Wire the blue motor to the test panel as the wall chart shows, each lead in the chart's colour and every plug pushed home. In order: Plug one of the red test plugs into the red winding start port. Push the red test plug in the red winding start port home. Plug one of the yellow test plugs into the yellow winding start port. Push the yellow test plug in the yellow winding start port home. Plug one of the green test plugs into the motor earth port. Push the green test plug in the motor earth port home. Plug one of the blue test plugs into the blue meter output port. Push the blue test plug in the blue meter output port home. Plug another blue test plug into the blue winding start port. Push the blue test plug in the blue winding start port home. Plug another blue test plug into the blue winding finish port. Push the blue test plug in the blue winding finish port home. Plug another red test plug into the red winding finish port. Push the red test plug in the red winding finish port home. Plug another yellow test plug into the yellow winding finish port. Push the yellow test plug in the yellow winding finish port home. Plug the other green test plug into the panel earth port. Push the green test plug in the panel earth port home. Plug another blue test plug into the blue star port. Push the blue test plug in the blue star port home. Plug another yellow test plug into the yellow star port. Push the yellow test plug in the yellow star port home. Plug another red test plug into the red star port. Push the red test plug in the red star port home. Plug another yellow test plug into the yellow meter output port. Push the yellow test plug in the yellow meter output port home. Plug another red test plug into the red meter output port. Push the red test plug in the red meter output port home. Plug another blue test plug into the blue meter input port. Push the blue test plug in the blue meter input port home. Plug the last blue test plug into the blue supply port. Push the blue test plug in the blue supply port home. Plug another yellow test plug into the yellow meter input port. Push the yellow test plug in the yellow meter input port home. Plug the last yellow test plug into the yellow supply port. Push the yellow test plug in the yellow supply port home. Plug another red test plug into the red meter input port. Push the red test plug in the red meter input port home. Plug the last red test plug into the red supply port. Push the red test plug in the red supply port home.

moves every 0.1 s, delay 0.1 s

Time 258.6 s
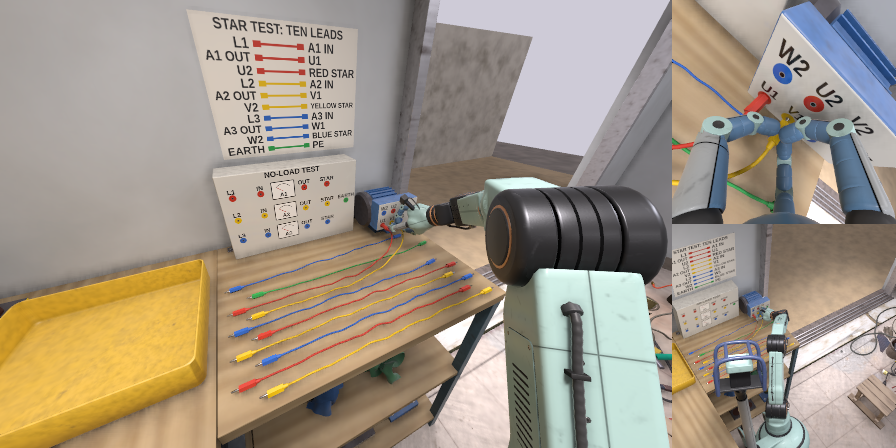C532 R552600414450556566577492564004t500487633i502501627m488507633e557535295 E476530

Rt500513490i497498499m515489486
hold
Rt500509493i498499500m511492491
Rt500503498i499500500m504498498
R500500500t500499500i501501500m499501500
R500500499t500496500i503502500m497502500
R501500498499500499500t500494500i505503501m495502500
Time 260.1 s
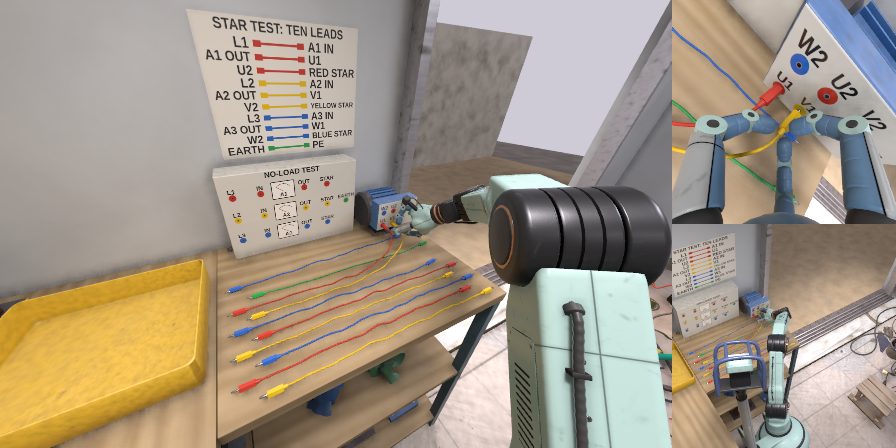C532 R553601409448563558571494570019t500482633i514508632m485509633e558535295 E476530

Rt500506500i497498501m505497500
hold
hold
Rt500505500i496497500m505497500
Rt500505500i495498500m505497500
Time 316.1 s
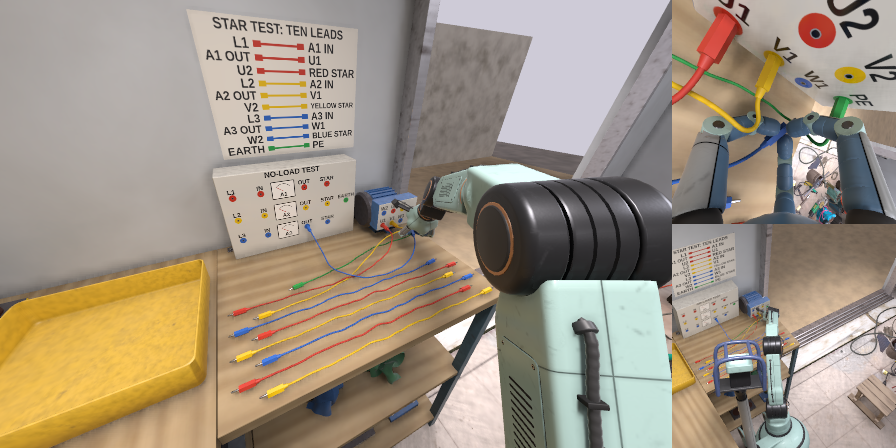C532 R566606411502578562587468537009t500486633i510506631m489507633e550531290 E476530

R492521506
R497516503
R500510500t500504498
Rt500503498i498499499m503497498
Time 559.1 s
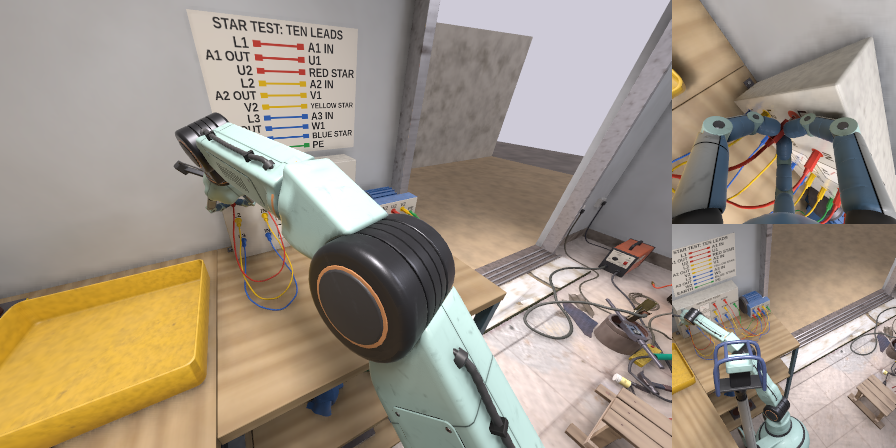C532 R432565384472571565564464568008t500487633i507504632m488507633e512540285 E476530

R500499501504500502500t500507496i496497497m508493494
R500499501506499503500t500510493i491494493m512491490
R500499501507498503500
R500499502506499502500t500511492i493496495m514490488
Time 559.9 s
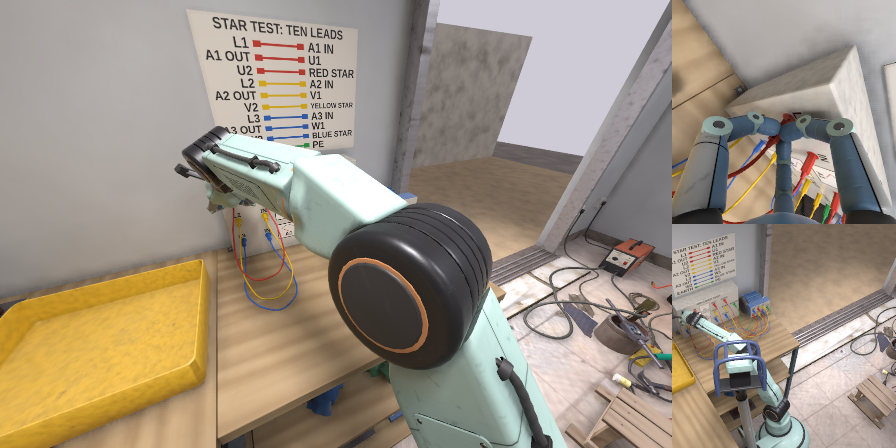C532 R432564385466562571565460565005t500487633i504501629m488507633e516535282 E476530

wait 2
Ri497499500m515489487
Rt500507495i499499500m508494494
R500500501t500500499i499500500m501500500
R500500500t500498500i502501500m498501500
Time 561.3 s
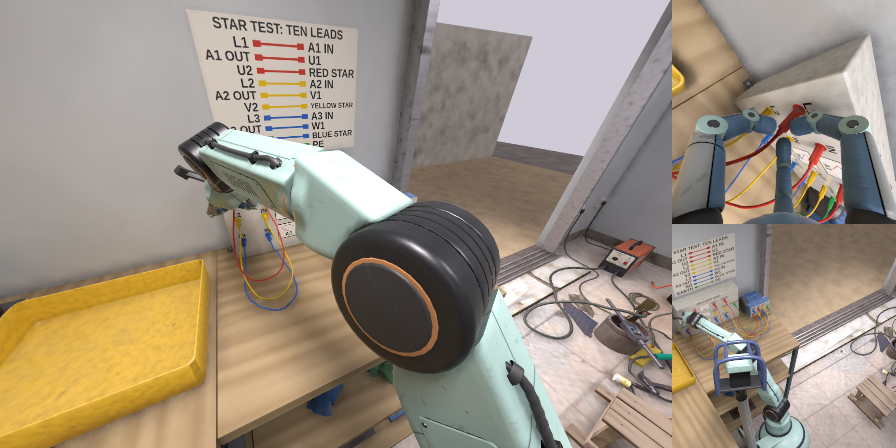C532 R434566382469566568565462566018t500482633i514508632m484509633e517534281 E476530

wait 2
Rt500506500i496498501m505498500
hold
Rm505497500
Rt500505500i495497500m505497500
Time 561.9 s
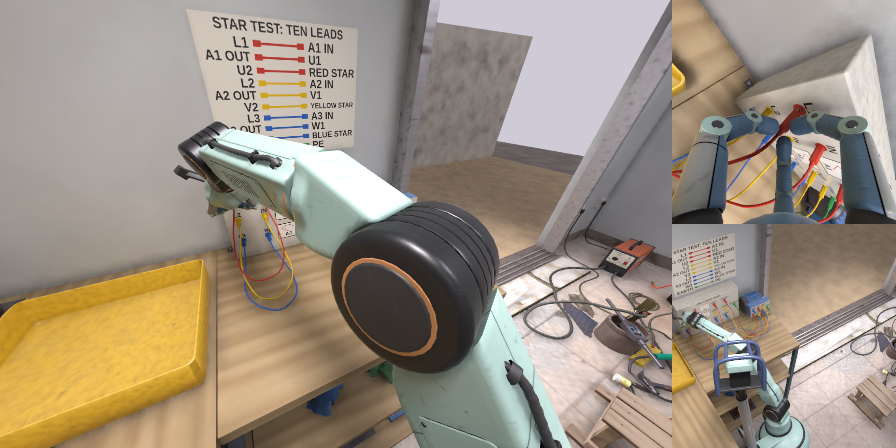C532 R434566382469567568565462566012t500487633i513507633m487508633e517534281 E476530

Rt500505500i495497500m505497500
Rt500503500m505497500
Rt500503497i496497497m505497496
Rt500507493i491495492m509495491
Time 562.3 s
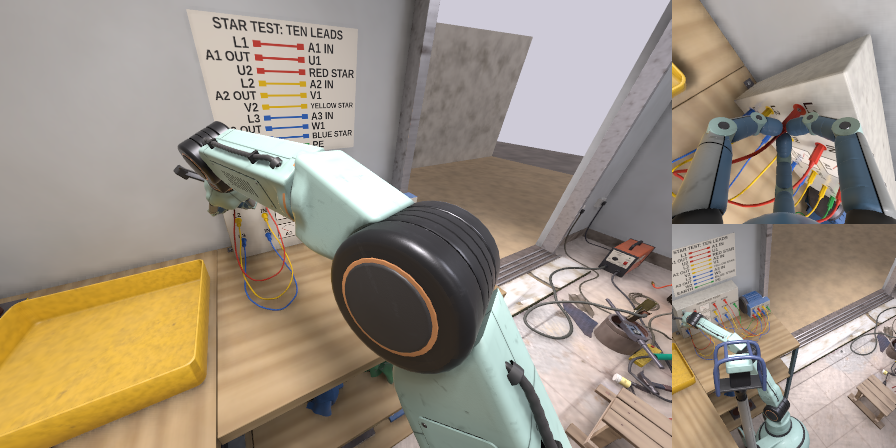C532 R434565382469566568565462566006t500489635i510506634m490506635e517534281 E476530

Rt500513491i485491488m516491487
hold
R499501501
R498500505i491495494
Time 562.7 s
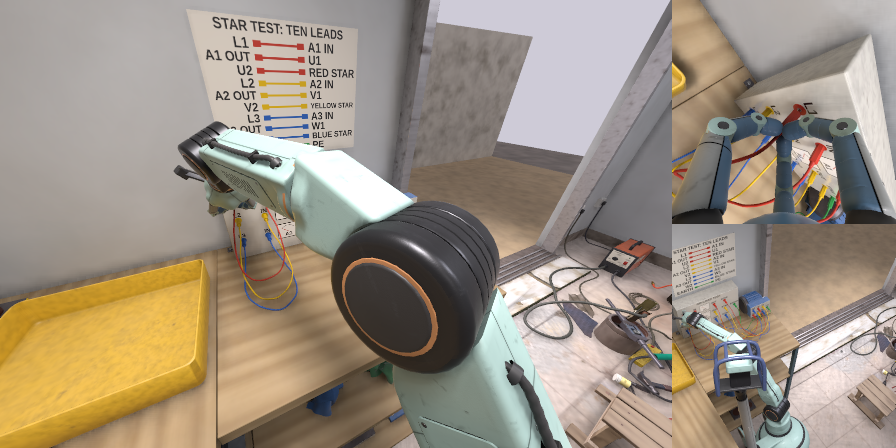C532 R434566382469567568565462566002t500490634i504503629m491506634e517534281 E476530

R497500508t500512491
R495500511
R495501511
R497502509
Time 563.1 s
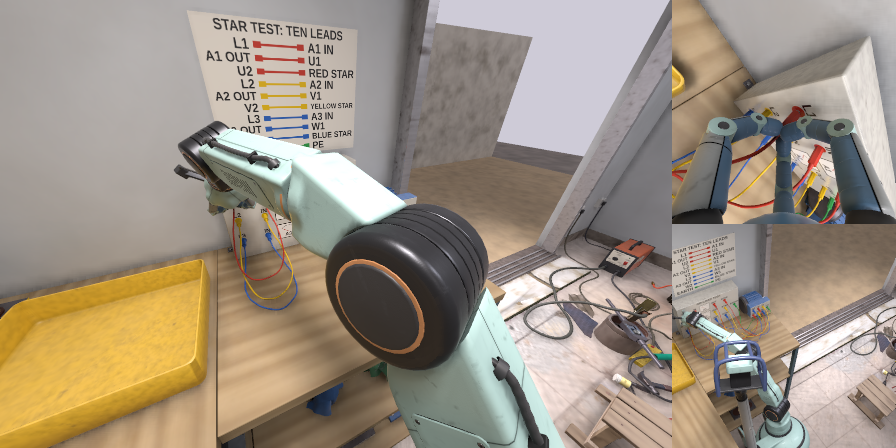C532 R433565383469567568565462566001t500490634i504502629m490505635e515536283 E476530

hold
hold
R497502507
hold
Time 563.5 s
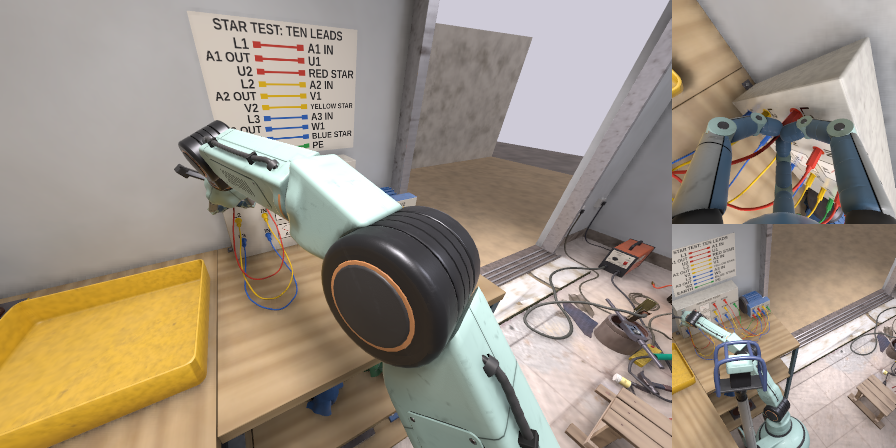C532 R433565384469567568564462567001t500489634i503502629m490505635e515536283 E476530

Rm516492487
R498502506t500507494i497498498m510495491
R498502505t500499497i506503502m501500496
R499502502t500493499i511506504m496503498
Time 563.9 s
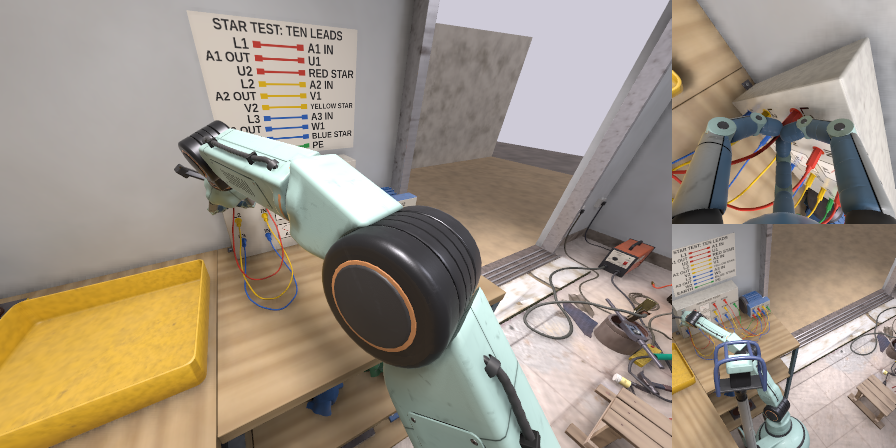C532 R433565384469567568564462566002t500489634i504502628m490505634e515536283 E476530

R501501499t500493500i513507505m495504499
R502501496i513508506m494504500
R503500494t500498500i507504503m497502500
R504496491i501501501
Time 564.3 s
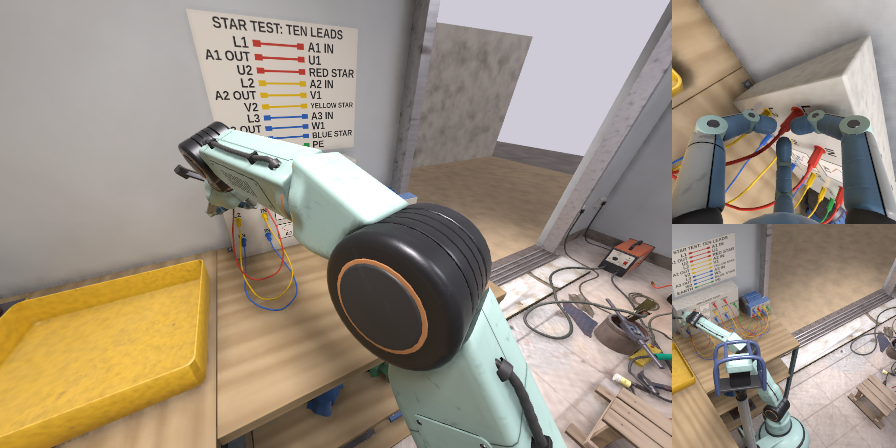C532 R433566382469567568565462566020t500482633i516509633m485509632e516535282 E476530

R505492489i499499500
R507489484
R510485478
R513484471
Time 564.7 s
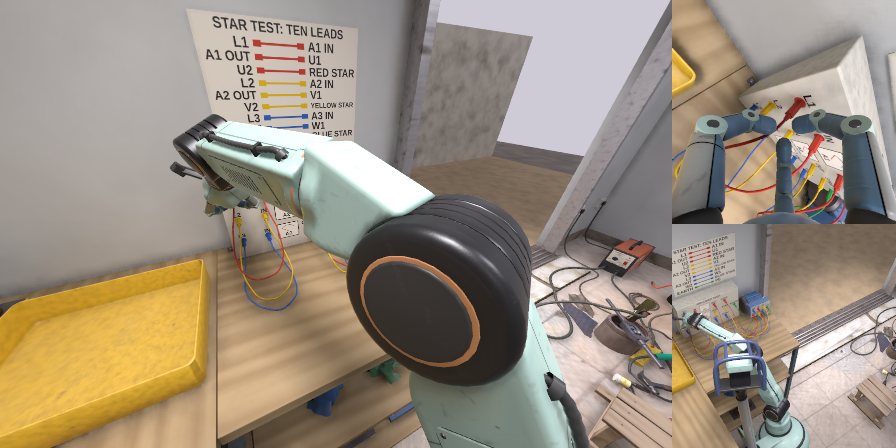C532 R436562376469566568565462566020t500482633i516509633m484509632e520531278 E476530

R515485468
R519486466
R524487466498500499500
R531490469497500499500
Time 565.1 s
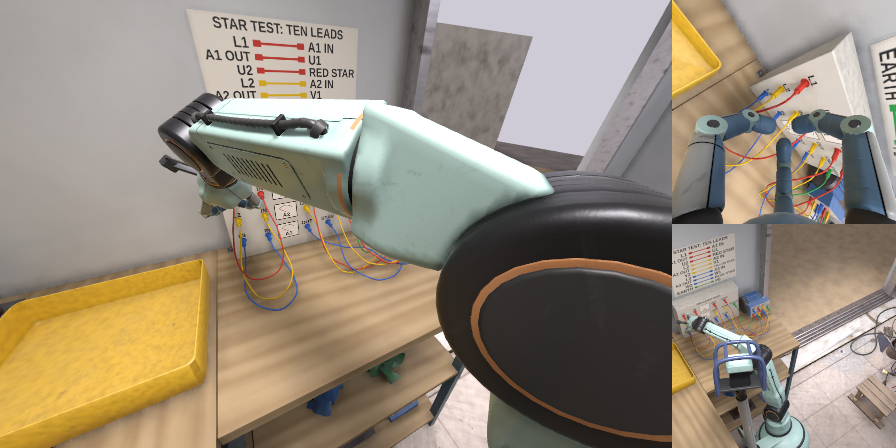C532 R444555362469566568565462566020t500482633i516509633m484509632e530524268 E476530

R537494471496501498500
R543496474495501497500
R547497475494500497500
R547497475494500498500
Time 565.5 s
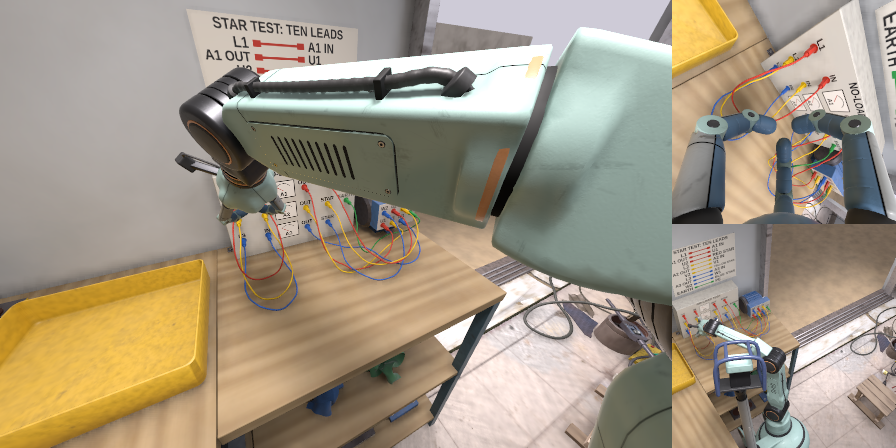C532 R461553350471571565564464568020t500482633i516509633m484509632e545518258 E476530

R547497475494500497500
R545498477494500497500
R539498480495500498500
R529498485496500498500
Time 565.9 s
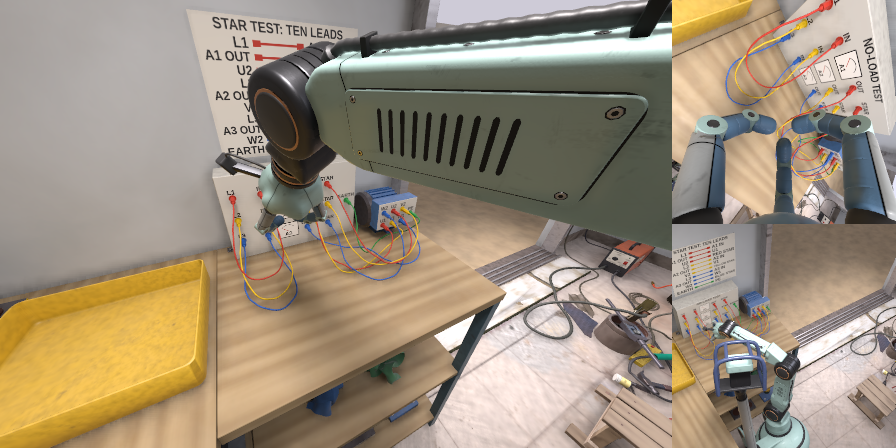C532 R481552339473576559563467571020t500482633i516509633m484509632e560516245 E476530

R518499491497501498500
R508500496
hold
hold
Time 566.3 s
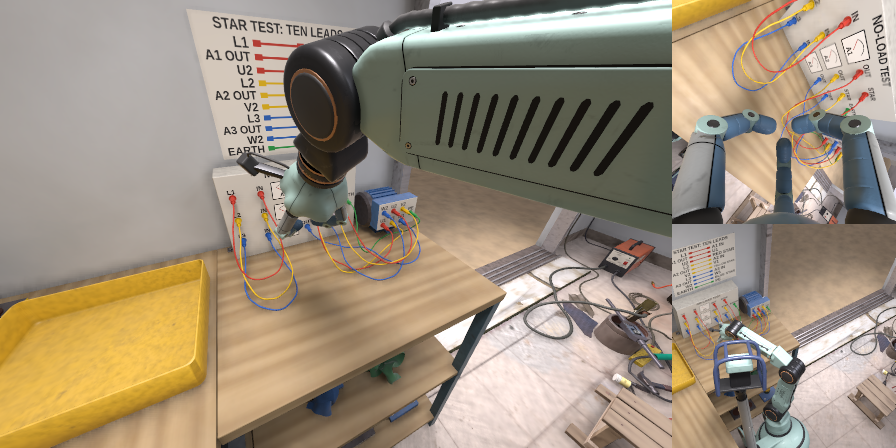C532 R488552335475578557563468571020t500482633i516509633m484509632e565517239 E476530

hold
hold
hold
hold
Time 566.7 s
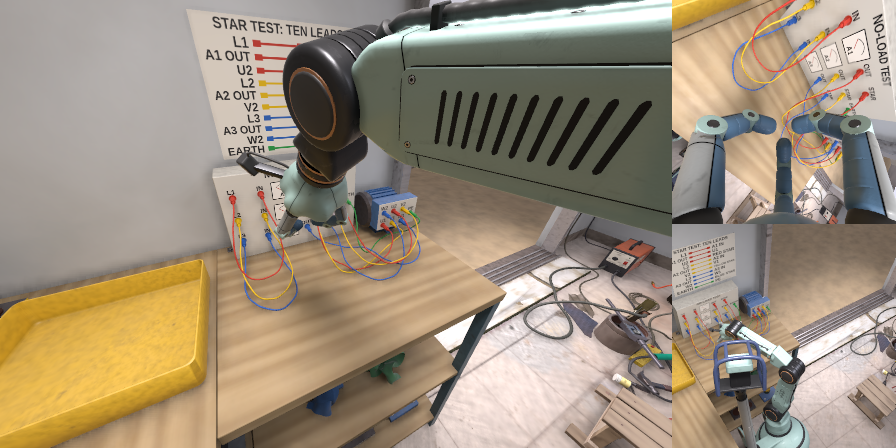C532 R488552335475578557563468571020t500482633i516509633m484509632e565517239 E476530

hold
hold
hold
hold
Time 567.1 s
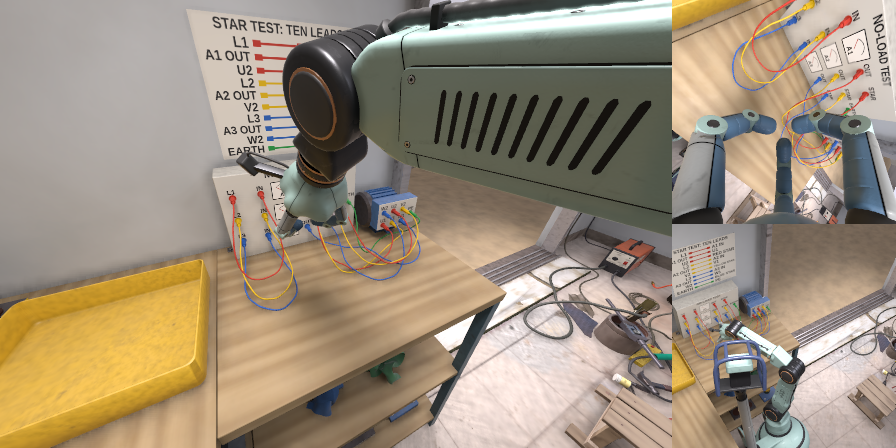C532 R488552335475578557563468571020t500482633i516509633m484509632e565517240 E476530

done
